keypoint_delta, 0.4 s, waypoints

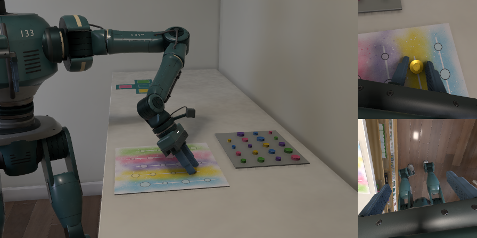R -446 229 880, 0 100 0, -90 0 -44, 110. L 37 490 1004, 56 81 -16, -26 -1 -97, 33. Base. Camera 510, 0 33 95, 100 0 0

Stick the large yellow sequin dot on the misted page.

R500500500 L500488500509499531492499467
